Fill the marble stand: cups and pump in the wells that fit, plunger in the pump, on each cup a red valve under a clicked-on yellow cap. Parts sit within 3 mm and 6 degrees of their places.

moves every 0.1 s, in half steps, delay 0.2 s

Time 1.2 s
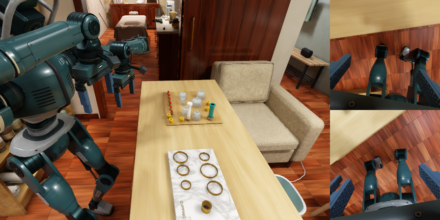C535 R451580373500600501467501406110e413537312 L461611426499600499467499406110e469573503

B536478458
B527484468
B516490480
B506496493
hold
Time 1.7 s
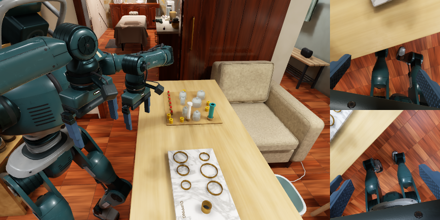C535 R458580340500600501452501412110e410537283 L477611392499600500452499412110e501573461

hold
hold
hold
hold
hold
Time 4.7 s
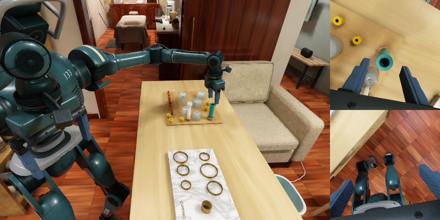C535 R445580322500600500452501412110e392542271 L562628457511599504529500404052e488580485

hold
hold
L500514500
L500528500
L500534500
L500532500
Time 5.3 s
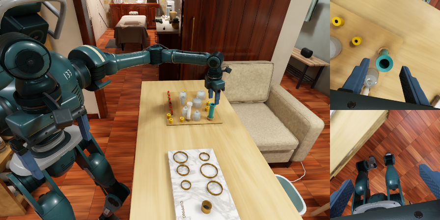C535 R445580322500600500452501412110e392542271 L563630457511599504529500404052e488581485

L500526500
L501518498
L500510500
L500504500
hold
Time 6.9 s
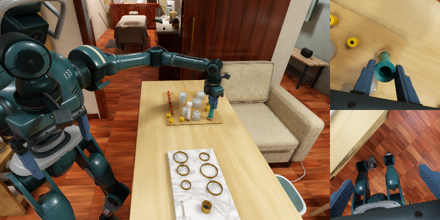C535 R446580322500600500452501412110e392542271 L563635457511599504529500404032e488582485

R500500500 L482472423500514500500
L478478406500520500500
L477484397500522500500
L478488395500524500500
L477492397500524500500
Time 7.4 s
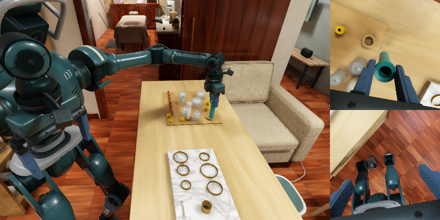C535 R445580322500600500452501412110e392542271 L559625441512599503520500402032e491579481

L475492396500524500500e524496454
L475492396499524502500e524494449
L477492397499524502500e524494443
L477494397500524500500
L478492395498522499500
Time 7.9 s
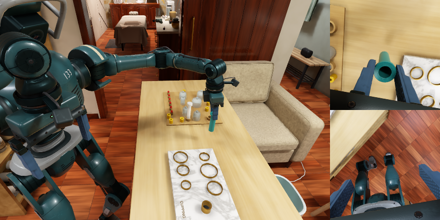C535 R445580322500600500452501412110e392542271 L553622412512599500497500400032e498579468

L477492397498522499500
L477492397500524500500
L477492397500524500500
L477492397500524500500e507488419
L477492397501524498500e503486418
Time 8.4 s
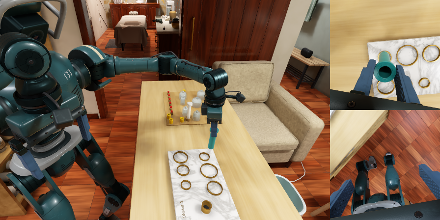C535 R445580322500600500452501412110e392542271 L546620384511599497475500403032e503578449

L477492397499524497500e497488411
L477498397500522500500
L477500397500522500500
L477504403498518499500
L480508413499510497500
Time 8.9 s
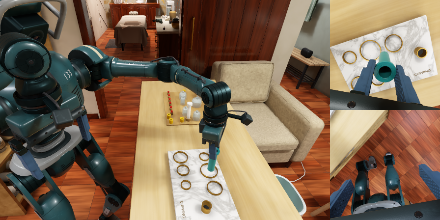C535 R445580322500600500452501412110e392542271 L540619355510599495454500411032e503576425

L485514428499504497500
L489516444
L494516466
L496514481
L498510493
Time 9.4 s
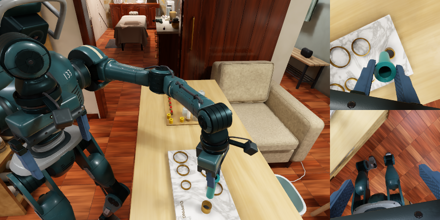C535 R445580322500600500452501412110e392542271 L535622334510599494446500416032e496576404

hold
hold
hold
hold
L495516502
L490530503
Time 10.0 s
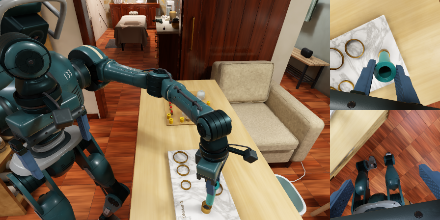C535 R445580322500600500452501412110e392542271 L534624331510599494446500416032e495577401

L493528502
L498516499
L500514500
L500514500
L500508500
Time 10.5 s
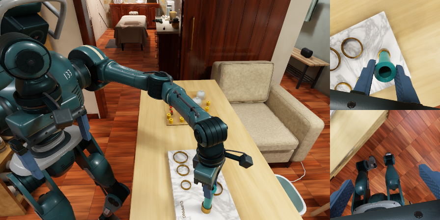C535 R445580322500600500452501412110e392542271 L533630331510599494446500416032e496580403

L500502500500502500500
hold
hold
L500510500
L500520500e501502498
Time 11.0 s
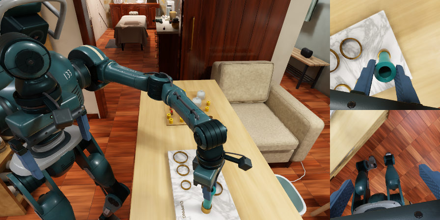C535 R445580322500600500452501412110e392542271 L533631331510599494446500416032e496581403

L500522500
L500516500
L500510500
L500506500500500500514
hold
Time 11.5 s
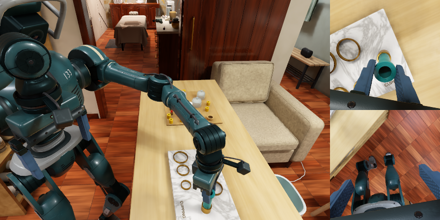C535 R445580322500600500452501412110e392542271 L533635331510599493446500416032e496582403

hold
hold
L500496500
L500480500
L499464504500500500488
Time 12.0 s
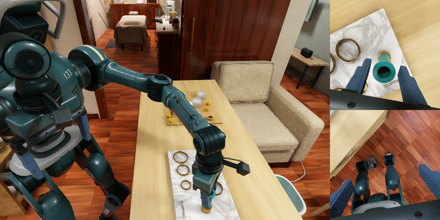C535 R445580322500600500452501412110e392542271 L533636331510599494446500416046e496582403

L498460527500498500500
L498464555499496502500
L500476584499488502500
L498484602501482503500
L495492609500480504500e523500609
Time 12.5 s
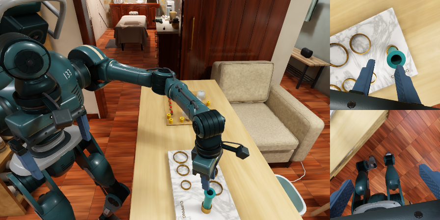C535 R445580322500600501452501412110e392542271 L533627340510599493448500415034e499579410

L496496612500478504500e514496610
L496498612501478503500
L496500612500478504500
L497504610500478504500
L497504610501480503500
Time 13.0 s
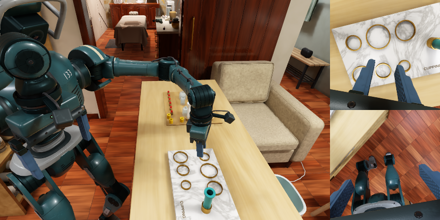C535 R445580322500600501452501412110e392542271 L532625369510599496465499406034e504580440

L497504610501480503500
L497502610500478504500
L497502610500478504500
L497502610501480503500
L497502608499480502500
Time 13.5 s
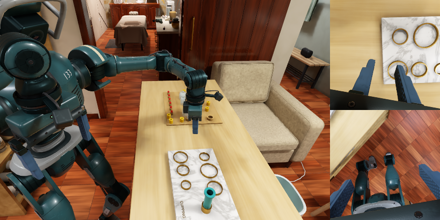C535 R445580322500600501452501412110e392542271 L531625403508600498487499401034e496581472

L497502608499478502500
L498502611501478503500
L497502610501480503500
L497502608501480503500
L497502608501478503500
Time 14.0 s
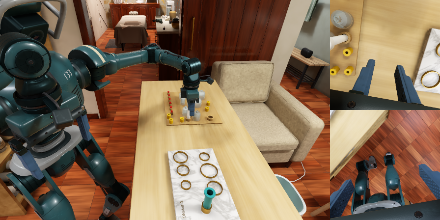C535 R445580322500600501452501412110e392542271 L530626430507600499505499400034e485580489

L497502610501478503500
L498502611499480502500
L499502609499480502500
L497502610501478503500
L497502608501478503500e456494526
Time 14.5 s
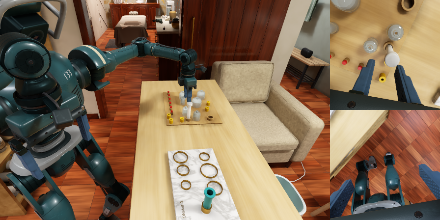C535 R445580322500600501452501412110e392542271 L530626460505600500525499403034e468576504

L497506608501480503500
L497512608501482503500
L495520607502486501500
L496528599502492501500
L498532589
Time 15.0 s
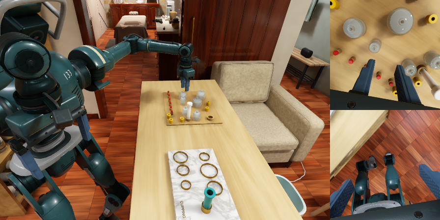C535 R445580322500600500452501412110e392542271 L529628490503600501542500409034e456573510

L498538566
L500542545
L500536523
L500526506
hold
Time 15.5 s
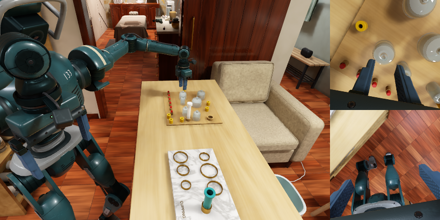C535 R445580322500600500452501412110e392542271 L528639509503600502544500410034e453572511

hold
L500500500
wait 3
L506508502
L509514505
L507518503
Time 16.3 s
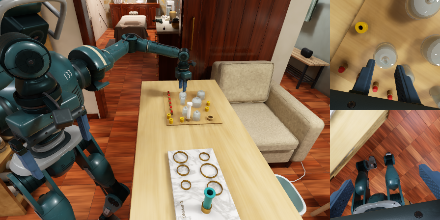C535 R445580322500600500452501412110e392542271 L528640509503600502544500410034e453572511

L504516501
L500512500
L500508500
hold
hold
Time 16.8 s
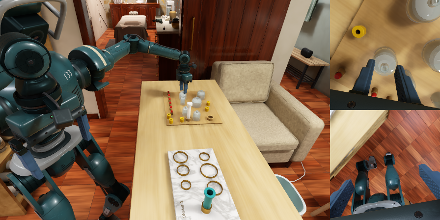C535 R445580322500600500452501412110e392542271 L530644510503600502544500410034e455573510

L500500500500500500475
hold
hold
hold
hold
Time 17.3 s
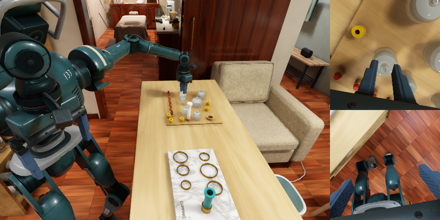C535 R445580322500600500452501412110e392542271 L530645510503600502544500410020e455573510

hold
L500494500
L500472500500500500495
L499444497500500500504e487502506
L494424481
L490416458500502500500
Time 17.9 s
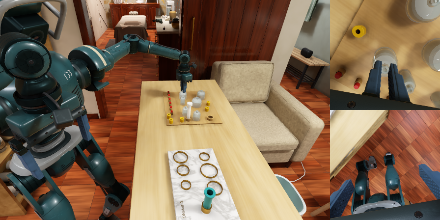C535 R445580322500600500452501412110e392542271 L530642510503600502544500410013e455573510

L484424434500508500500
L481442416500512500500
L479462402499516502500
L478476395497518501500
L479490393497520501500
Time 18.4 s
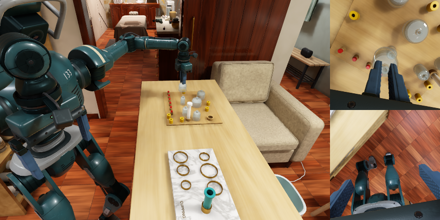C535 R445580322500600500452501412110e392542271 L526623497504600502540501408013e451572511

L481500392498520499500
L484506391500520500500
L486510392500520500500
L487514392499520502500
L492514392497520501500
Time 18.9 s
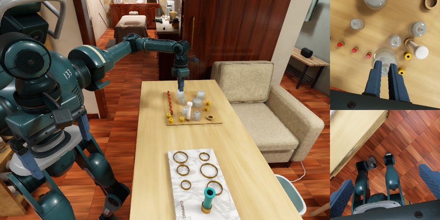C535 R445580322500600500452501412110e392542271 L521620467504600501522501402013e458573509

L496512392498520499500
L498514392500520500500
L503514392500520500500e573516442
L509514392500518500500e573512432
L513514392498518499500
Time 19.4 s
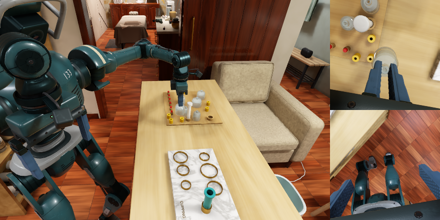C535 R445580322500600500452501412110e392542271 L519624435503600501501501400013e479578495

L517514393498520499500
L521514395501520498500
L525514396501520498500
L529512396500520500500
L531512396498520499500
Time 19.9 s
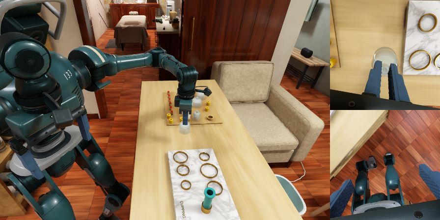C535 R445580322500600500452501412110e392543271 L523628408503600500485501401013e494582477

L535510398499520497500
L538510399501520498500
L543510399501520498500e515494394
L542512401499518497500
L542512407499510497500
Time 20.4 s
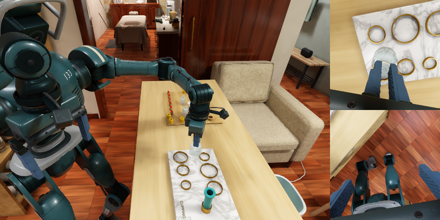C535 R445580322500600500452500412110e392543271 L532631379503600500466501406013e503584449

L541514415499504497500
L536514428
L527516446
L519516467
L513514483
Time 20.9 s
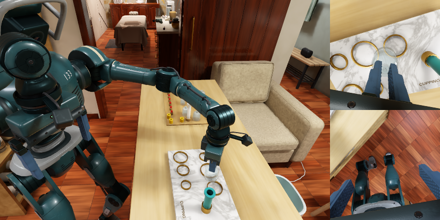C535 R445580322500600500452501412110e392543271 L542636355503600499458500409013e502584420

L507508494
hold
L500500500
hold
hold
L498504499
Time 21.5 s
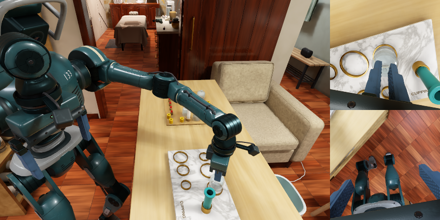C535 R445580322500600500452501412110e392543271 L544639350503600499458500409013e499584412

L496510500
L497512501
L500512500
L500512500
L500512500
hold
